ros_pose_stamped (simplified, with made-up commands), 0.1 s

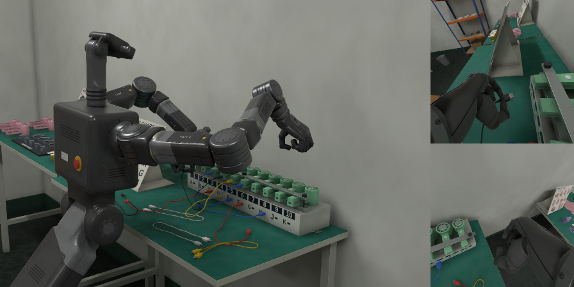R 472 -426 323, 14 26 -96, 65 -76 -11, 11, tips 18 28 107, 18 65 108, 7 44 74, -10 40 66, -21 40 60. L 474 168 104, 36 18 -92, 41 -91 -2, 5, tips 18 -33 106, 18 -60 108, 7 -45 66, -10 -42 59, -22 -41 53. Base. Camera -779 -1593 776, 60 76 -25, 78 -62 1
right_pose: {position: {x: 0.4724, y: -0.4261, z: 0.3228}, orientation: {x: -0.930, y: -0.336, z: -0.112, w: 0.097}}
right_gripper: {position: 0.0112}
right_thumb: {thumb_x: 0.0176, thumb_y: 0.0282, thumb_z: 0.1067}
right_index: {index_x: 0.0178, index_y: 0.0652, index_z: 0.1075}
right_middle: {middle_x: 0.0066, middle_y: 0.0435, middle_z: 0.0739}
right_ring: {ring_x: -0.0099, ring_y: 0.0400, ring_z: 0.0662}
right_little: {little_x: -0.0214, little_y: 0.0395, little_z: 0.0597}
left_pose: {position: {x: 0.4736, y: 0.1683, z: 0.1043}, orientation: {x: -0.957, y: -0.204, z: -0.197, w: 0.052}}
left_gripper: {position: 0.0046}
left_thumb: {thumb_x: 0.0181, thumb_y: -0.0326, thumb_z: 0.1062}
left_index: {index_x: 0.0184, index_y: -0.0596, index_z: 0.1080}
left_middle: {middle_x: 0.0067, middle_y: -0.0447, middle_z: 0.0660}
left_ring: {ring_x: -0.0098, ring_y: -0.0420, ring_z: 0.0587}
left_little: {little_x: -0.0217, little_y: -0.0408, little_z: 0.0527}
base: {forward: 0.0000, left: 0.0000, turn_left: 0.000}

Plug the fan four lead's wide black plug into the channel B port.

right_pose: {position: {x: 0.4725, y: -0.4265, z: 0.3225}, orientation: {x: -0.930, y: -0.336, z: -0.112, w: 0.097}}
right_thumb: {thumb_x: 0.0177, thumb_y: 0.0282, thumb_z: 0.1067}
right_index: {index_x: 0.0177, index_y: 0.0653, index_z: 0.1079}
right_middle: {middle_x: 0.0066, middle_y: 0.0436, middle_z: 0.0740}
right_ring: {ring_x: -0.0099, ring_y: 0.0400, ring_z: 0.0660}
right_little: {little_x: -0.0210, little_y: 0.0395, little_z: 0.0593}
left_pose: {position: {x: 0.4902, y: 0.1603, z: 0.0654}, orientation: {x: -0.976, y: -0.082, z: -0.202, w: 0.027}}
left_gripper: {position: 0.0000}
left_thumb: {thumb_x: 0.0181, thumb_y: -0.0356, thumb_z: 0.1042}
left_index: {index_x: 0.0194, index_y: -0.0546, index_z: 0.1060}
left_middle: {middle_x: 0.0068, middle_y: -0.0447, middle_z: 0.0650}
left_ring: {ring_x: -0.0098, ring_y: -0.0421, ring_z: 0.0577}
left_little: {little_x: -0.0214, little_y: -0.0416, little_z: 0.0519}
base: {forward: 0.0001, left: 0.0000, turn_left: 0.000}
